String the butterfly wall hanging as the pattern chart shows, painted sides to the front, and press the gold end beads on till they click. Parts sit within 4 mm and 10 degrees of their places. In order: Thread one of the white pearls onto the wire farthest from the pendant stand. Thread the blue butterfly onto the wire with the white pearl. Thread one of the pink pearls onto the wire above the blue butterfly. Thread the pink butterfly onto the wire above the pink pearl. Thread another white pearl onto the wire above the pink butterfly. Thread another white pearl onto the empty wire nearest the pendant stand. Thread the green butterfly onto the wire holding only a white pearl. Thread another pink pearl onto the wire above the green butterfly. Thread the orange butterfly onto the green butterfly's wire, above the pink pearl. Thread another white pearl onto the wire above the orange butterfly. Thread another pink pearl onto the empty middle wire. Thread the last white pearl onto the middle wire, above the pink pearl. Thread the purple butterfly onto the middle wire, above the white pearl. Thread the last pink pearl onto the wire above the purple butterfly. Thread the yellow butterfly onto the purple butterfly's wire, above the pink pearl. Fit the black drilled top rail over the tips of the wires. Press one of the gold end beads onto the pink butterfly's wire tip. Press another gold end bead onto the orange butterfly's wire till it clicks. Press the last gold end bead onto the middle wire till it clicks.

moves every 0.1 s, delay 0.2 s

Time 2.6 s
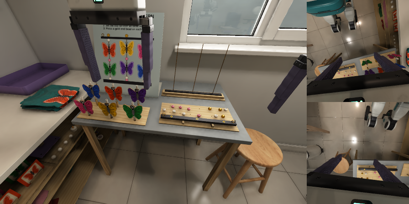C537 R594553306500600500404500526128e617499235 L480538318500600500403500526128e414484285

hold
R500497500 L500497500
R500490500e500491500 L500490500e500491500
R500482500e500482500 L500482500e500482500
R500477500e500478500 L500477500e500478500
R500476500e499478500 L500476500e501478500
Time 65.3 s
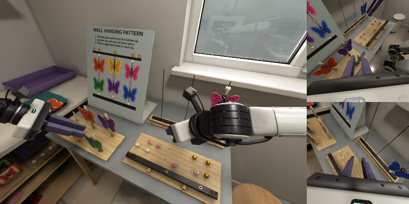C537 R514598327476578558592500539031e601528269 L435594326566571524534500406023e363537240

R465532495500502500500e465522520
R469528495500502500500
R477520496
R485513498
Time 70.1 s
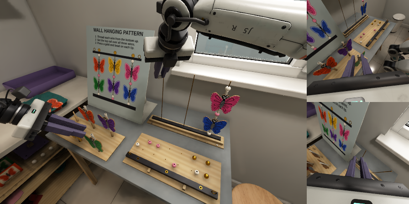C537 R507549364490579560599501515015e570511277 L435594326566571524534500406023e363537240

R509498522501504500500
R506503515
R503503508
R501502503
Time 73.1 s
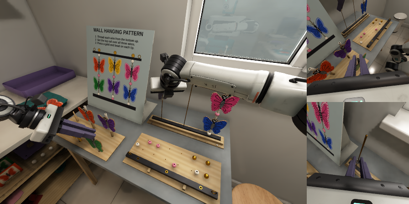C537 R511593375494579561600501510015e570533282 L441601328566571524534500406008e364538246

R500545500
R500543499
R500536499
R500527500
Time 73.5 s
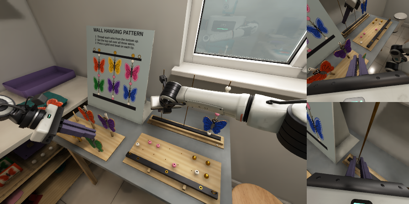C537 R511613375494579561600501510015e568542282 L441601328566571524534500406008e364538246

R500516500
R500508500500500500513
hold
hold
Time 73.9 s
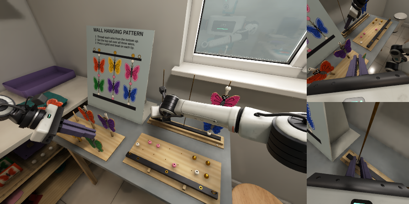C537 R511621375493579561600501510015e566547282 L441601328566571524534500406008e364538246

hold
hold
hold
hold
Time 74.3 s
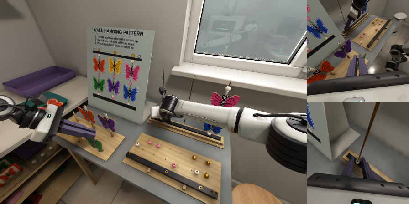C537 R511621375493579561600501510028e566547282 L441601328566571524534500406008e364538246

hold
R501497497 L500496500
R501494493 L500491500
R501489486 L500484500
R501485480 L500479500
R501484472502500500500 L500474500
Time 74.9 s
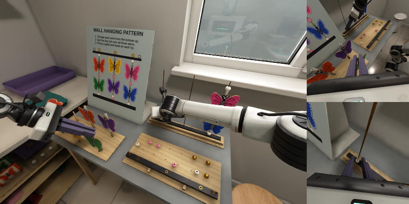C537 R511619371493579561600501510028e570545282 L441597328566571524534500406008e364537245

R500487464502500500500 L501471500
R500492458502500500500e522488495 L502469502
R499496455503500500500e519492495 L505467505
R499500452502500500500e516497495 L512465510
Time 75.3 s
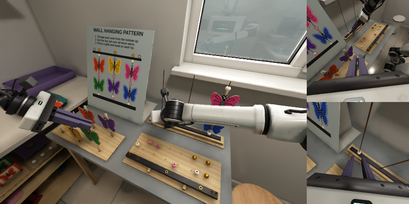C537 R511613356493576564599501510028e580539280 L442584329566571524534500406008e364537245

R498502452502500500500e512500496 L519463514e504502528
R498504456e507502498 L524463519
R498504461501500500500e503503499 L528463522500499500500
R499503471 L531464523
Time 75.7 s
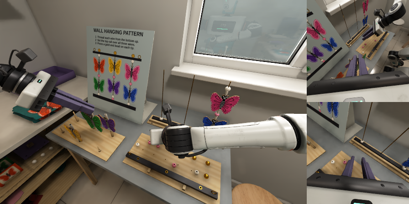C537 R511613335493574567599501510028e586539278 L449568335566571524534500406008e366538257

R499502482500501500500 L532465523
R499501491 L533466523500500500500
R499501497500500500500 L533466523
L533465522e528482537
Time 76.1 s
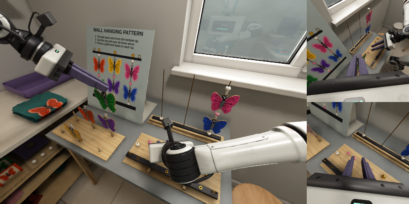C537 R510613326493573568600501510028e586540278 L463552345566571524534500406008e374535277

L533465522
L532464521501499500500
L532465521
L530467519
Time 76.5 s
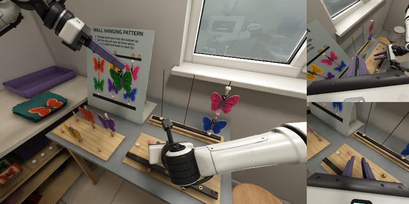C537 R510613326493573568600501510028e586540278 L478536354566572524534499406008e388526293

L527471517
L519479513
L512487508
L505493503
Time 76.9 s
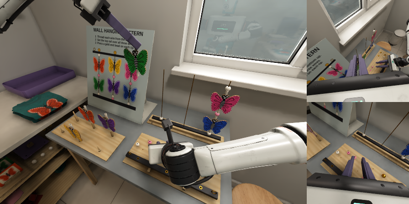C537 R510614326493573568600501510028e586540278 L489523362565572524535500406008e402518301

hold
L500500500
hold
L501501501
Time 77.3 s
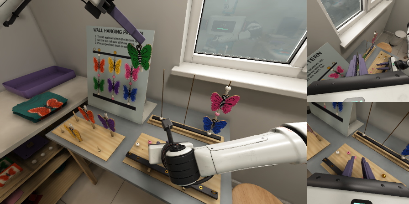C537 R510614326493573568600501510028e586540278 L491522363566571525535500406008e404517302

L506501503
L513501506
L524501511
L533501516
L537501518
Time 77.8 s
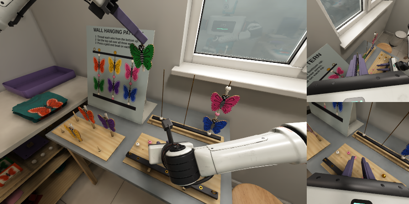C537 R510613326493573568600501510028e586540278 L495522365566571524535500406008e410516304

L535501517
L526501513
L517500508
L508499504
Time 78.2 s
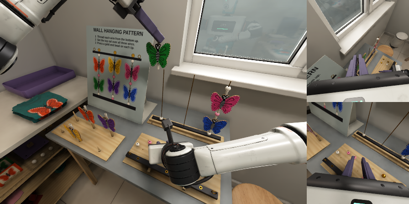C537 R510614326493573568600501510028e586540278 L510523372565572524534500406008e424513309

hold
L500500500
hold
hold
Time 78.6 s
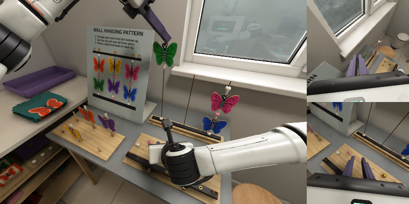C537 R510614326493573568600501510028e586540278 L514522374566571524535500406008e427513309

L500501500
L500503500
L500504500
L500504500
L500504500
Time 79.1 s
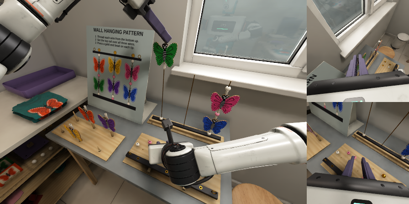C537 R510614326493573568600501510028e586540278 L514523373566571524535500406008e426514309

L500504500
L500503500
L500502500
hold
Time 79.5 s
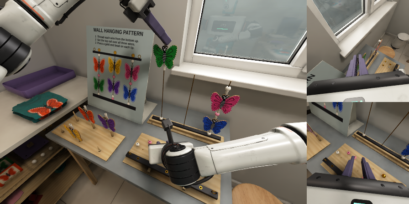C537 R510614326493573568600501510028e586540278 L514525373566571524535500406008e425515309

hold
hold
L499507500
L500515500
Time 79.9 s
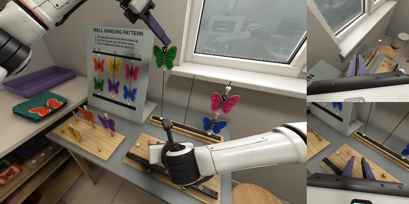C537 R510614326493573568600501510028e586540278 L514525373566571524535500406008e425515309

L500527500500499500500
L500536500
L500541500
L500543500499499500500e487518500
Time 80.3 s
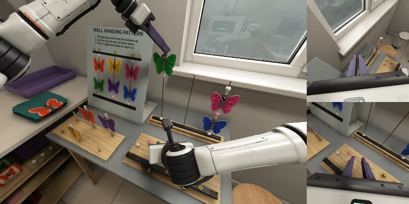C537 R510613326493573568600501510028e586540278 L514537373565571525536500407008e420521310

L500544500e486517498
L499543500500499500500
L499544500
L500544500500499500500
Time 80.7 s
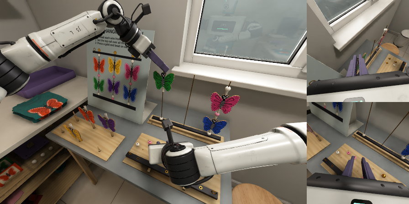C537 R510614326493573568600501510028e586540278 L514556374565572526537500407008e415530310

L500544500
L500543500500499500500
L500543500
L500541500500499500500
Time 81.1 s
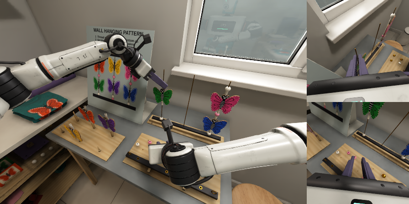C537 R510614326493573568600501510028e586540278 L514576374564572527538500408008e412538309

L500534500
L499525500
L499516500
L500508500500499500515
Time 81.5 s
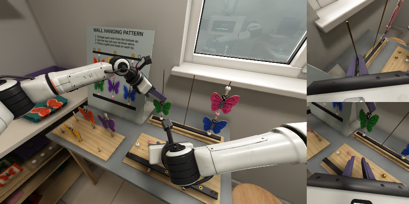C537 R510614326493573568600501510028e586540278 L514591374564572527539500408008e411545309

hold
L500500500500500500500
hold
hold
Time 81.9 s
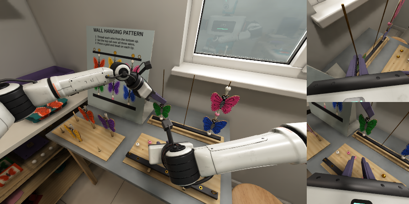C537 R510614326493573568600501510028e586540278 L514593374564572528540500408008e411546308

hold
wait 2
R496501502499500500500 L497497498
R492501505 L493493497
R485502509497500499500 L486488495
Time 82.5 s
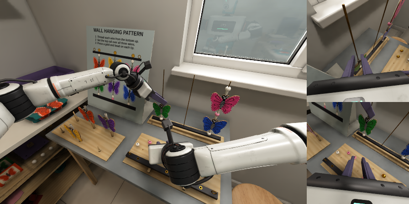C537 R510614326493573568600501510028e585540278 L513593373564572528540500408023e411546308

R480503512496500499500 L479485493
R477503513496500500500 L470483492500501500500
R478503512496500500500 L463483492
R483502509 L456487492500501500500
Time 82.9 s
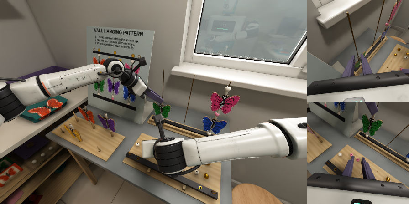C537 R503615331494576564600500510028e577541281 L506588371564571528540500408023e402543304

R490501506499500500500 L452492493
R495500503 L450496493499502500500
L449499494
L448501495500501500500
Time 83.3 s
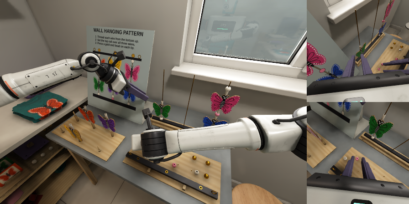C537 R496616334494579561600500509028e572542282 L486582368565571527539500408023e388543294

L449501495500501500500
L449502494
L449503495500501500500
L449504495
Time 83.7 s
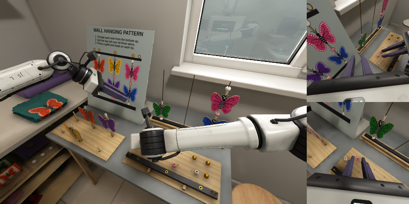C537 R496616334494579561600500509028e572542282 L463582365565571526537500407023e378543282

L448503495500501500500
L448503494
L450503494499501500500
L454503494
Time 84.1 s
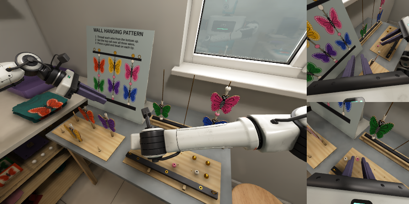C537 R496616334494579561600501509028e572542282 L439584363566571526536501407023e372541272

L458503495500501500500
L469502496
L481501497
L491501499
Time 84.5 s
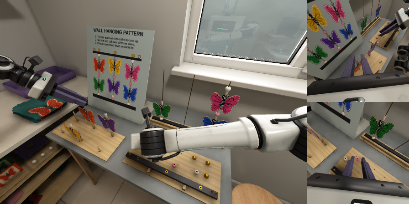C537 R496616334494579561600501509028e572542282 L419585360567570525535500406023e370540268

hold
L500500500
hold
R500501501
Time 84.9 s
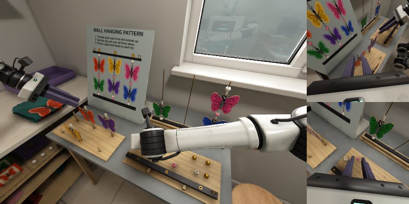C537 R496616334494579561600500509028e572542282 L416585359566571524534500406023e370540268

R500505502e499500500
R500510504e498502500
R499515507
R499519508
R499518508
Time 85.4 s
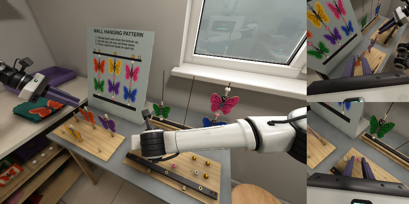C537 R496620336494579561600500509028e571545282 L416586359566571525534500406023e370541268

R499515508
R499510505
R500505503
hold
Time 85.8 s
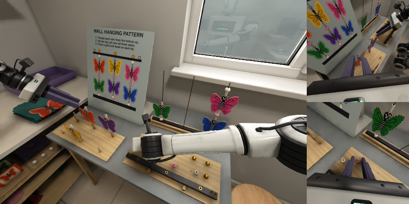C537 R496628339494579561600500509028e569549282 L416586359566571525534500406023e370540268

hold
R500500500500500500472
hold
hold
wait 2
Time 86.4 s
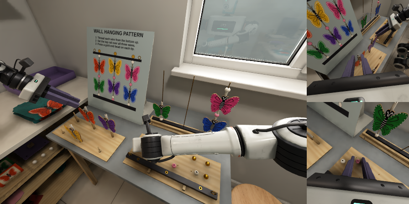C537 R496628340494579561600500509028e569550282 L416586359566571525534500406023e370540268

hold
hold
hold
R500496500
R500491500
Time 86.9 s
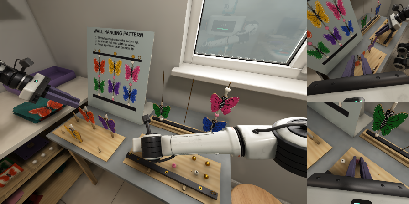C537 R496628340494579561600500509015e569550282 L416586359566571525534500406023e370540268

R500483501
R501474503
R503465507
R504459510
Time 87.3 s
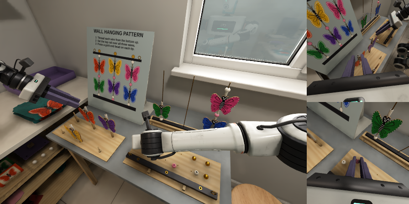C537 R496621340494579562600500509015e570546282 L416586359566571525534500406023e370540268

R505455513e505472499
R506452516
R507451517
R507451518
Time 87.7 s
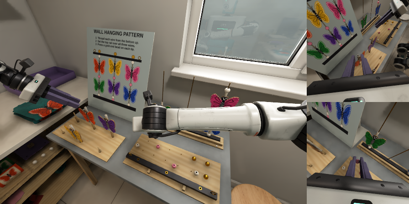C537 R498602346494579561600500509015e572535282 L416587359566571525534500406023e370541268

R508451519
R509452519
R509453520
R510453521
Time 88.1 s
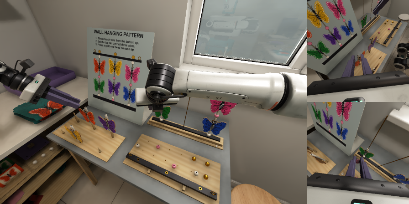C537 R502580354494579561600500510015e573525280 L416587359566571524534500406023e370541268

R510453522
R510454522
R510459522
R511466522
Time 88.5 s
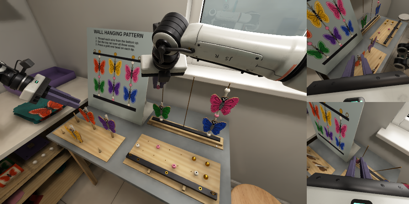C537 R506559364494579561600501510015e570517279 L416587359566571525534500406023e370541268

R509478520
R508489518
R505498513
R503503508
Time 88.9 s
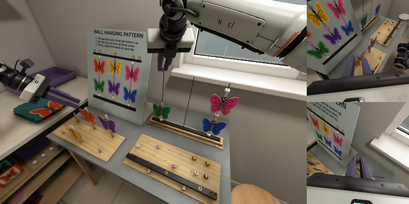C537 R510548373494579561600500510015e565514279 L416587359566571525535500406023e370541268

hold
hold
hold
hold
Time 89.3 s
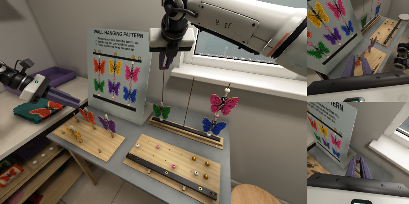C537 R511549375494579562600500509015e564515279 L416587359566571525534500406023e370541268

R501501500
R501502500
R500504500
R500505500
R500505500
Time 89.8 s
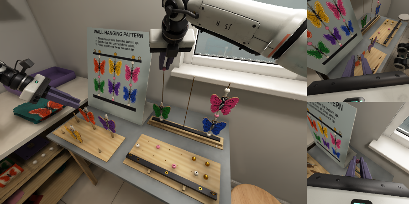C537 R511550375494579562600501509015e564515279 L416587359566571525534500406023e370541268

R500504500
R500503500
R500502500
hold
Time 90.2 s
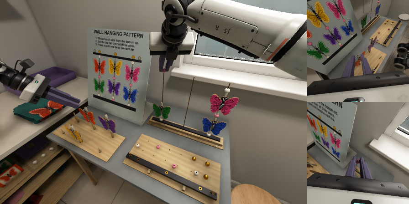C537 R511552375494579562600500509015e565516279 L416587359566571525534500406023e370541268

hold
R500507500 L503503501
R500516500 L506506502
R500528501 L510510504
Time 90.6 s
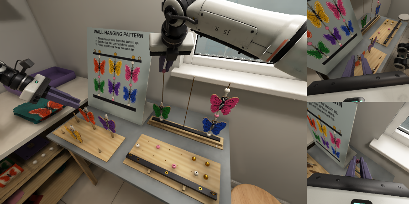C537 R511553375494579561600500509015e565517280 L417587360566571525534500406023e370541268

R500536500 L512512504
R500542500 L511511503
R500544500 L508509503
R500544500 L505506503500500500500
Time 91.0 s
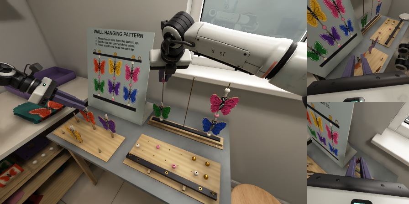C537 R511568375494579562600500509015e568524281 L421592361566571524534500406023e371542270

R500542500 L503503501500501500477
R500536500 L501501500
R500527500
R500516499 L500500500
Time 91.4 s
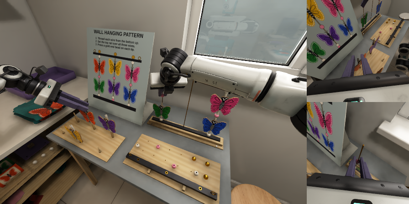C537 R511587375494579562600500509015e570533282 L423594362567571524534500406023e371542271

R500508499500500500513
R500503500
hold
hold
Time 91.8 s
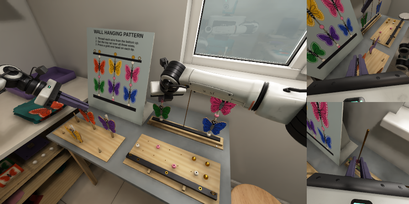C537 R511592375494579562600500509015e570535282 L423594362567571524534500406008e371543271

hold
hold
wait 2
R500497497 L500496500
R500493492 L500491500
